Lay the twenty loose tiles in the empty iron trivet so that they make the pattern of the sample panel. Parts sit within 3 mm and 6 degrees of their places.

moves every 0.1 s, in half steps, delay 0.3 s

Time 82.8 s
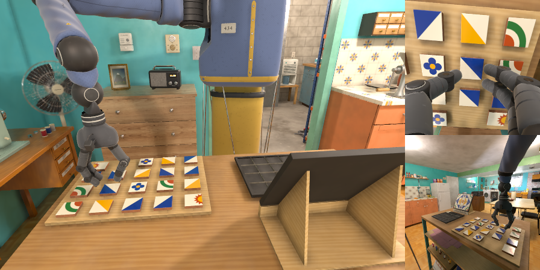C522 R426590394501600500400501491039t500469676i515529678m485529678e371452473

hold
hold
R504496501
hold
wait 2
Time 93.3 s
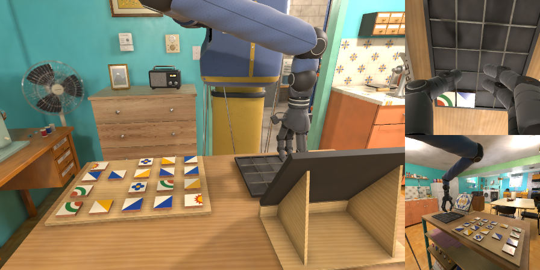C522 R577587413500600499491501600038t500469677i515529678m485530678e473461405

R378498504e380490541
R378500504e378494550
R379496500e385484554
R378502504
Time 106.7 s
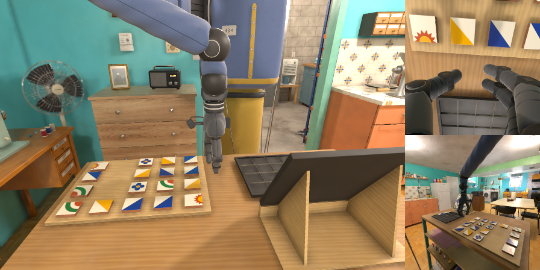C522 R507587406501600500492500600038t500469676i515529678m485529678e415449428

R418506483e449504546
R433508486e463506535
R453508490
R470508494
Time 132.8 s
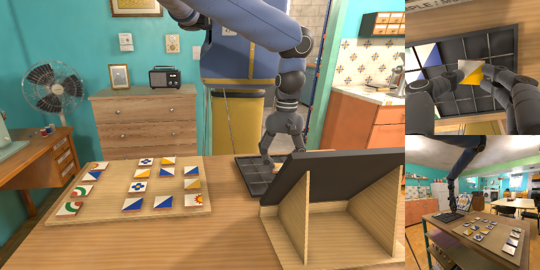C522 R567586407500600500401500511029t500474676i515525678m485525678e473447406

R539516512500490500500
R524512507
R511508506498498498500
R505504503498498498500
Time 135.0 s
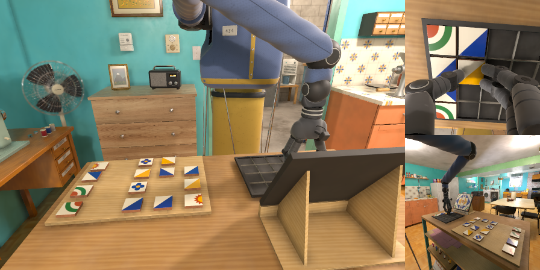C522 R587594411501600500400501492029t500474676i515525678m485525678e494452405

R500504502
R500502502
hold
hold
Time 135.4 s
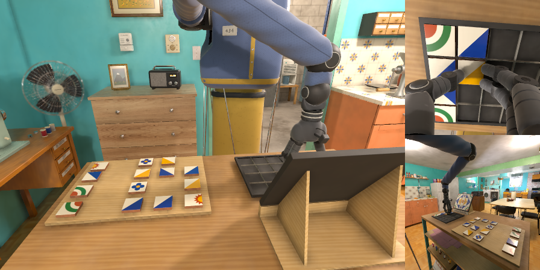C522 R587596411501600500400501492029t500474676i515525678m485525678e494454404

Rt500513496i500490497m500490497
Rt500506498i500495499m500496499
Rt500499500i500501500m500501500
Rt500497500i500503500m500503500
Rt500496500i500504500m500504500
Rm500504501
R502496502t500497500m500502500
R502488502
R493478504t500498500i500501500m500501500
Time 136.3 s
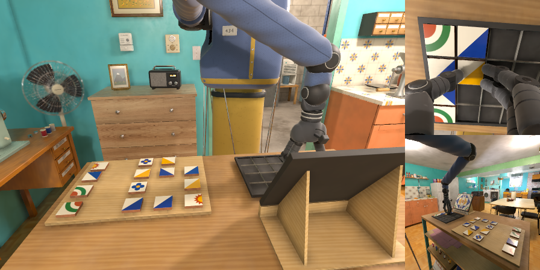C522 R587596411501600500400500492033t500472676i515527678m485527678e494454404

R477466507
R456462514t500500501
R430468518
R407476523t500501500e412472509
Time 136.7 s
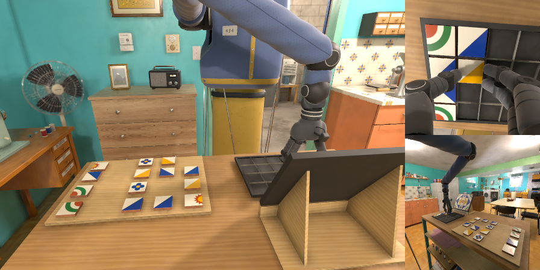C522 R586594411501600500400501492038t500469676i515529678m485529678e493452405

R389484527e399476514
R381490528e387482519
R380496531e382490524
R379498529e384492530
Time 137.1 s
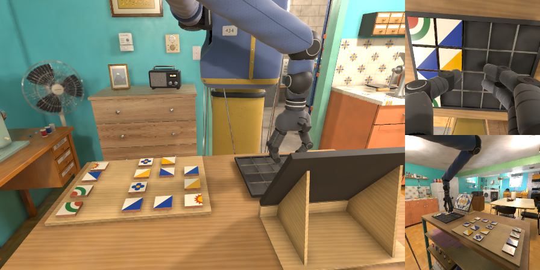C522 R571588415501600499400501492038t500469677i515529678m485529678e478446406

R379498529e383490536
R379498529e387490543
R380500531e384492550
R380498531
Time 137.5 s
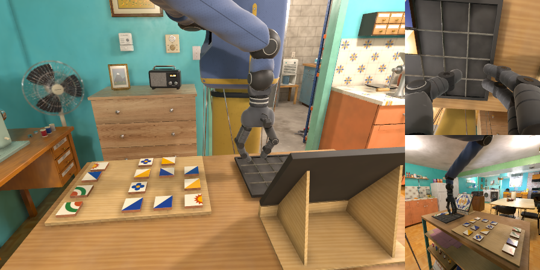C522 R544586421501600499400501492038t500469677i515529678m485529678e453442411

R379496529
R379498529e381494575
R379498529e387492582
R385500527e390498588
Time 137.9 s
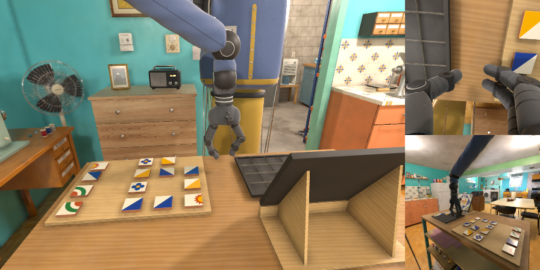C522 R517586427501600499400501492038t500469677i515529678m485529678e426440422

R391502526e399500590
R403504524e402522593
R419508522e404552595
R436510518e419564586
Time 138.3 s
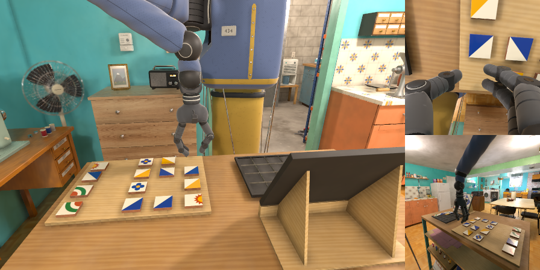C522 R490587433501600500400501492038t500469677i515529678m485529678e400439441

R454510512e441562568
R473508506e461548547
R487506505e478538529
R497502503500500502500e489524515
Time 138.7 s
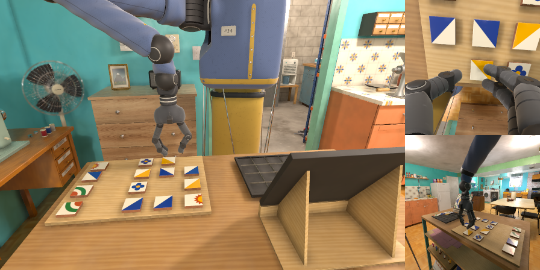C522 R471589438502600500400502492038t500469677i515529678m485529678e380447461

hold
hold
R502498502
hold
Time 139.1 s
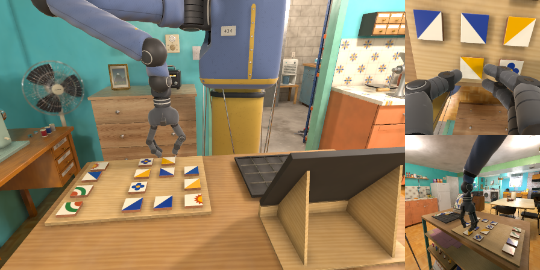C522 R466590439501600500400501492038t500469677i515529678m485529678e375455467

R502504502
R502514502
R502520502
R502520502
R502516502
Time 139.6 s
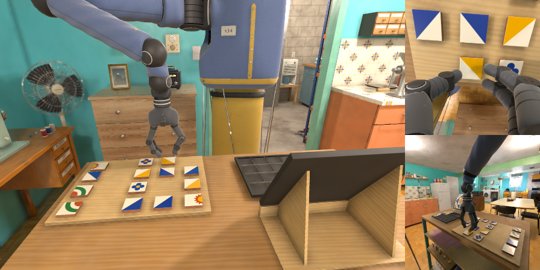C522 R466591439501600500400501492038t500469677i515529678m485529678e375455467

R502510502
R502506502
hold
hold
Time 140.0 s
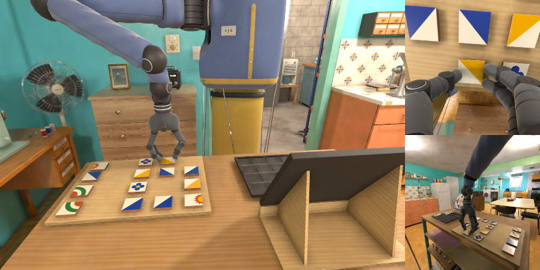C522 R466596438501600500400501492038t500469677i515529678m485529678e375459466

Rt500504500i500496500m500496500
Rt500510500i500489500m500489500
Rt500505499i500497499m500497499
Rt500506499i500495499m500495499
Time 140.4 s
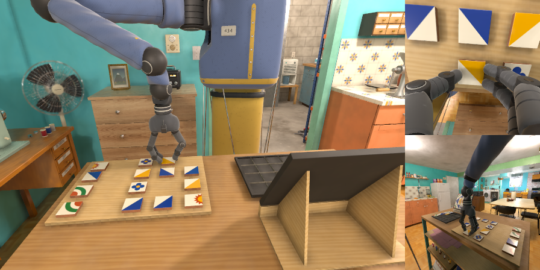C522 R466597438501600500400501492038t500470676i515529678m485529678e375459466

Rt500506498m500496499
Rt500507498i500495499m500495499
hold
Rt500508497i500494498m500494498
Rt500509497m500493498
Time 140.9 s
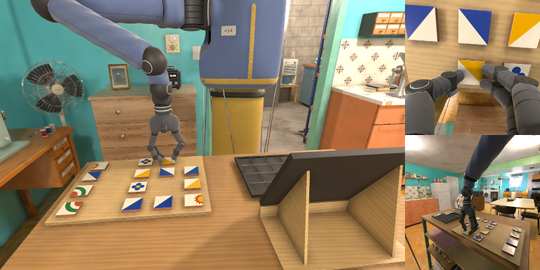C522 R466596438500600500400501492029t500474677i515525678m485525678e375459466

hold
R502494502t500511497i500492498m500492498
R504484501
R516470500t500512495i500491497m500491497
R536458498e519474475
R563460496t500513495i500490497m500489497e540474448
R586468491
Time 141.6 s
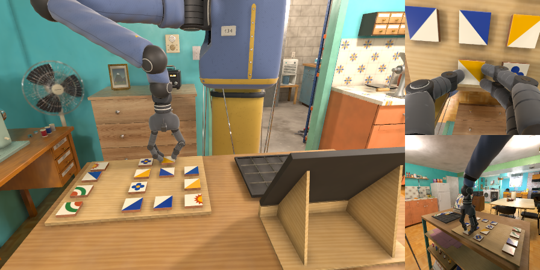C522 R466595438501600500400501492029t500474677i515525678m485525678e375459466

R606478489
R619486490e593500402
R625492489e605502401
R625496489e605510411
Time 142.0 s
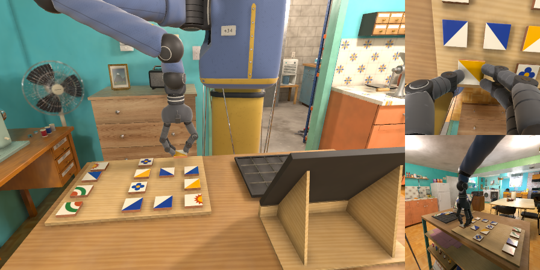C522 R479588437501600500400501492029t500474676i515525678m485525678e384454455

R625496489e609510419
R623498489e611510428
R623498489e613514436
R623500489e613518444
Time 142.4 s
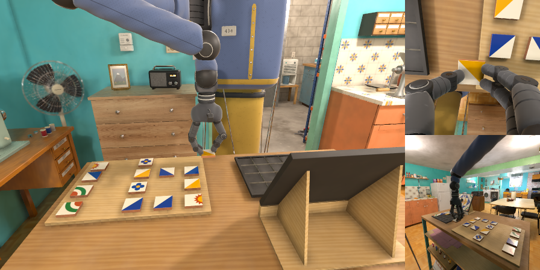C522 R508586434500600500400500492029t500474676i515525678m485525678e408454432

R624494487e614506450
R623498489
R624496487
R623500489
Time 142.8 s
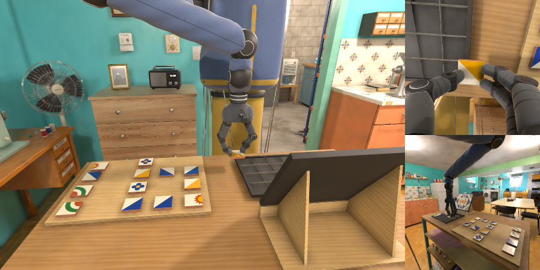C522 R535586431500600500400500492029t500474676i515525678m485525678e436456416

R616500489
R608504490
R592510492e584514490
R576514493
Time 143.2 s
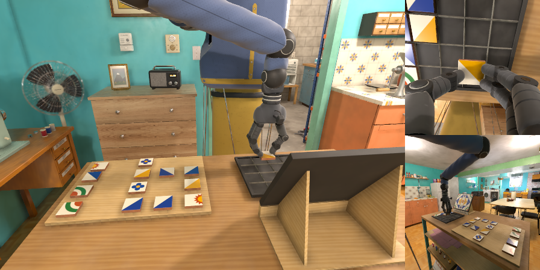C522 R562586428500600501400500492029t500474676i515525678m485525678e463458407

R556516496
R540516497
R522514499
R513508501
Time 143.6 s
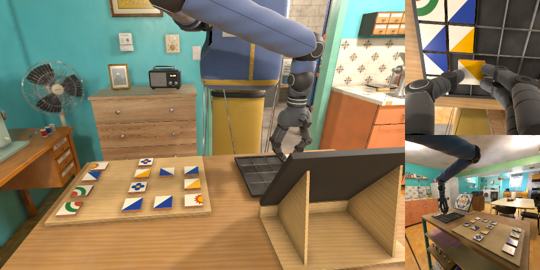C522 R581589426500600501400500492029t500474676i515525678m485525678e483462404

R504504501
R502500502
hold
hold
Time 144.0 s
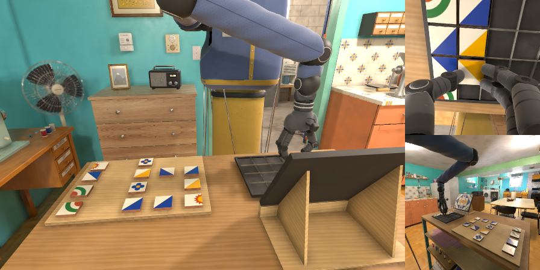C522 R586592425500600500400500492029t500474676i515525678m485525678e489465404

R500504502
R503508503
R503508503
R500508502
R500510502
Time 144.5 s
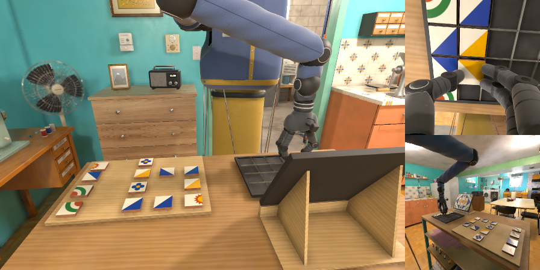C522 R586593425500600500400500492029t500474676i515525678m485525678e489465404

R502508502
R502506502
R500504502
R500502502
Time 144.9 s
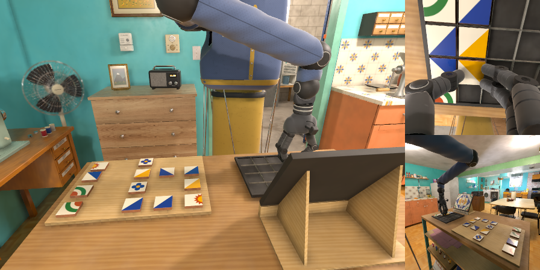C522 R586595425500600500400500492029t500474676i515525678m485525678e489467404

hold
hold
R502498502
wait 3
Rm500490497
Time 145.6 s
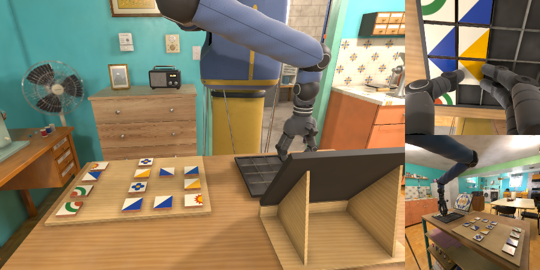C522 R586596425500600500400500492029t500474676i515525678m485525678e489468404

Rt500508498i500494498m500494498
Rt500500499i500500499m500500499
Rt500497500i500503500m500503500
Rt500496500
hold
R500496502
R500492502t500500501
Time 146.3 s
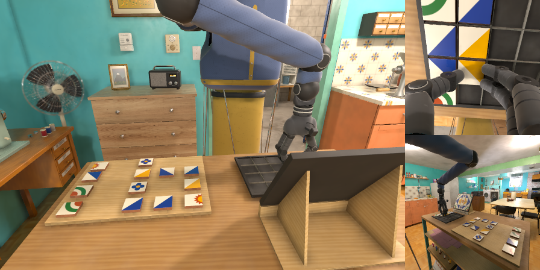C522 R586596425500600500400500492032t500473676i515526678m485526678e489468404

R496482501t500499500i500502500m500502500
R482470502t500499500
R461464500
R436466498
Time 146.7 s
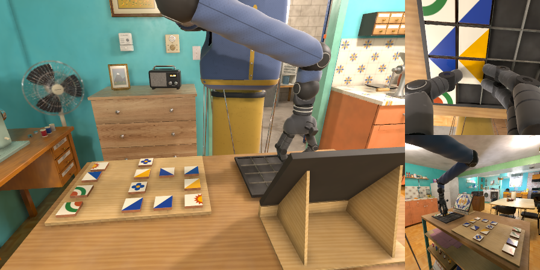C522 R586595425500600500400500492035t500470677i515528678m485528678e489467404

R415472496
R397482496
R384490495
R380494494e377482529
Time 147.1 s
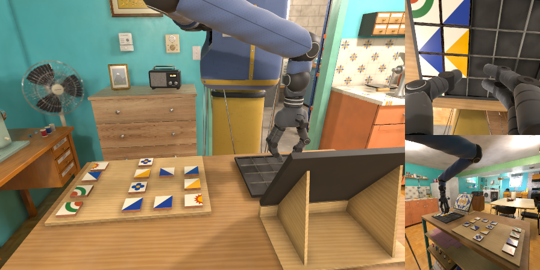C522 R575588425501600500400501492038t500469676i515529678m485529678e479462405

R382498493
R384498493
R384498493
R382498495e383486554
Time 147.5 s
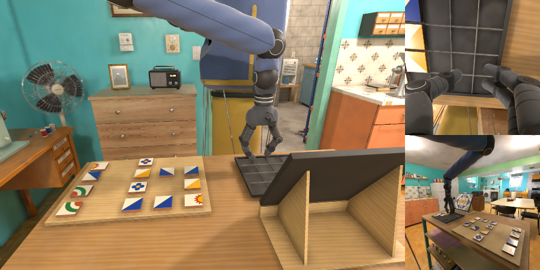C522 R552586423501600500400501492038t500469676i515529678m485529678e454458409

R382498495
R382498495
R382500493
R382498493e398488578
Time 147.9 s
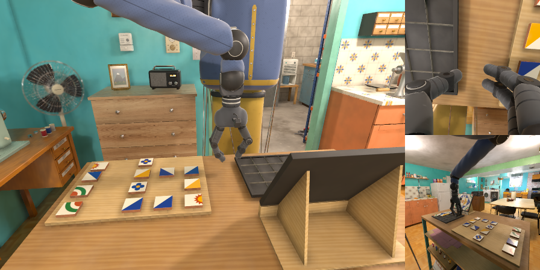C522 R522586421501600500400501491038t500469676i515529678m485529678e427455420

R386498494
R392500495
R401504495
R417506496
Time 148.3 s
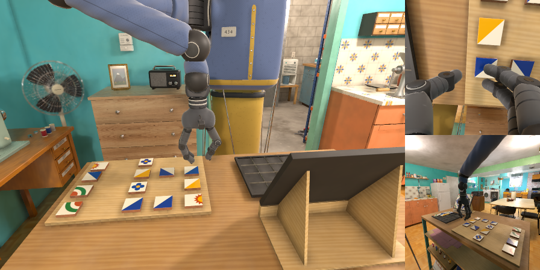C522 R495587420501600500400501492038t500469676i515529678m485529678e403453436

R434508496e459502548
R452510498e471502535
R471508498e482504522
R485506499e487508515
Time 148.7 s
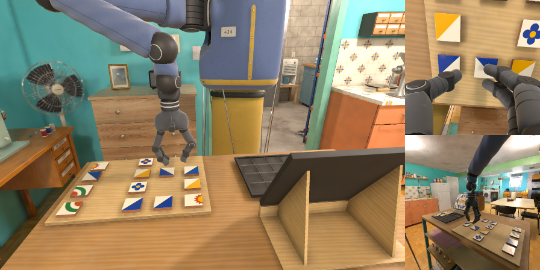C522 R474588419501600500400501492038t500469676i515529678m485529678e386453453

R494502501e493506508
R498500502
hold
hold
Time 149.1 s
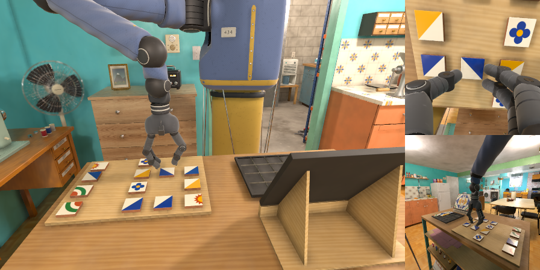C522 R468590418501600500400501492038t500469676i515530678m485529678e381453458

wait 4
R504496501
hold
hold
R502508502
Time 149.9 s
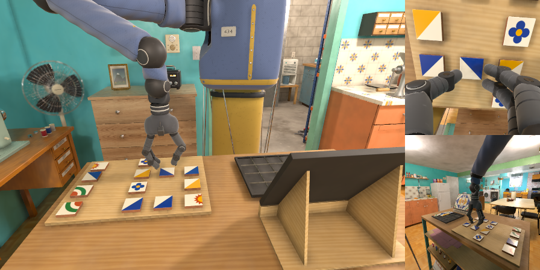C522 R468591418501600500400501492038t500469676i515530678m485529678e381453458

R500518502
R500522502
R503520503
R503514503
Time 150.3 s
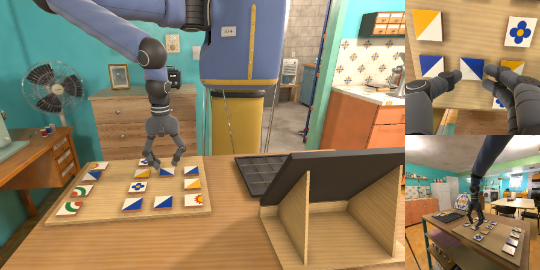C522 R468592418501600500400501492038t500469676i515529678m485529678e382454458

R502508502
hold
hold
R502498502t500504500i500496500m500496500
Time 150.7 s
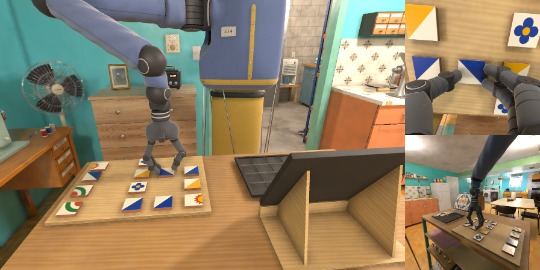C522 R468596418501600500400501492038t500469676i515529678m485529678e382457457

Rt500510500i500489500m500489500
Rt500503499i500497499m500497499
Rt500509498i500493498m500492498
Rt500514495i500490497m500490497
Ri500489497m500489497
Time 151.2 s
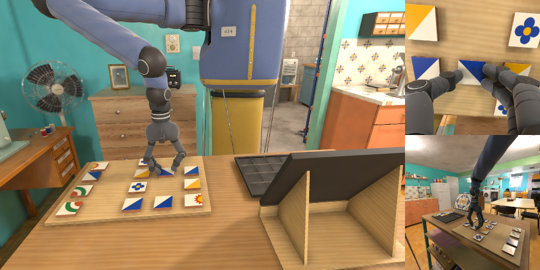C522 R468597418501600500400501492034t500471676i515528678m485528678e382457457

Rt500514495
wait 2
R502492502
R505484503
R519470504
R536458506
R560460511e530476467
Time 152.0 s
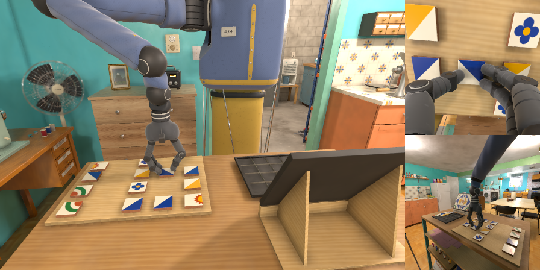C522 R468596418500600500400500492029t500474676i515525678m485525678e382457457

R582468517
R605478520
R617486521
R620492523e589506421
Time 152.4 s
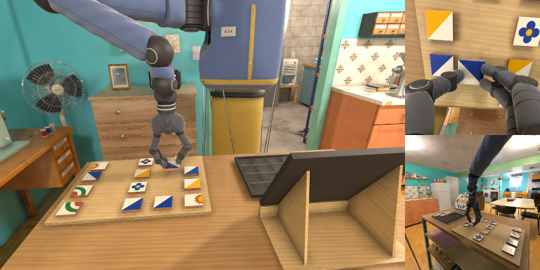C522 R475589419501600500400501492029t500474676i515525678m485525678e386453453

R620496523e594510424
R622496524e601510427
R622498524
R620498525
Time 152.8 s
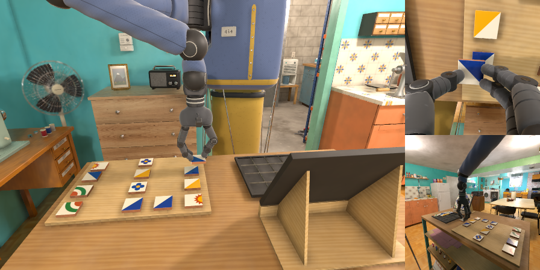C522 R499586424500600500400500492029t500474676i515525678m485525678e404453436

R620498525
R622498522e618514449
R622498522e617510456
R620496525e619512463
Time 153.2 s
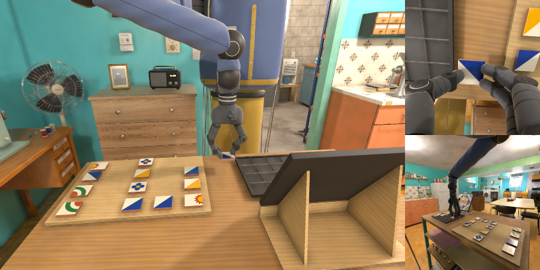C522 R526586429500600500400500492029t500474676i515525678m485525678e429455419

R618498525e616514470
R615502522
R607506521
R590510519
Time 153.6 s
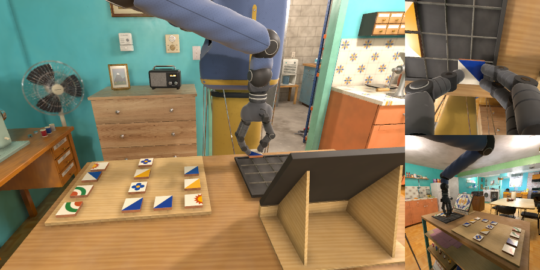C522 R552586433500600500400500492029t500474676i515525678m485525678e457458409

R575514514
R556516510
R539516508
R522512505
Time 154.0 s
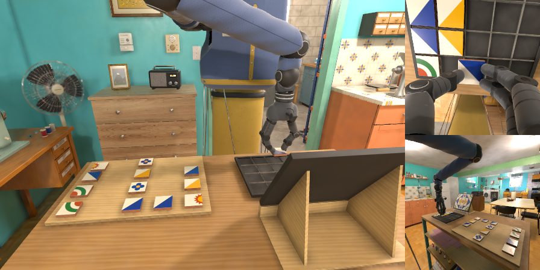C522 R575588438500600500400500492029t500474676i515525678m485525678e482462405

R511510506
hold
hold
hold
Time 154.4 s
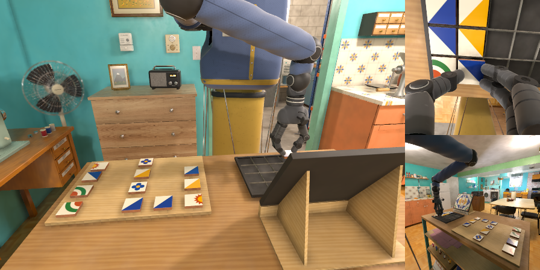C522 R584591439500600500400500492029t500474676i515525678m485525678e491466404

hold
hold
hold
hold
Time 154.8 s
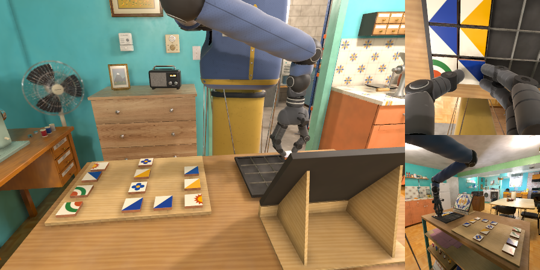C522 R585592440500600500400500492029t500474676i515525678m485525678e492466404

R500504502
R500508502
R502508502
R502508502
R502508502
R500508502
R501506504
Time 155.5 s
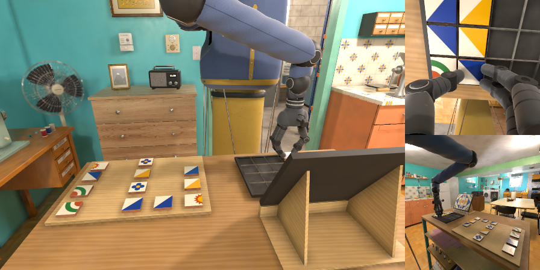C522 R585594440500600500400500492029t500474676i515525678m485525678e491468404

R501504504
R502502502
hold
hold
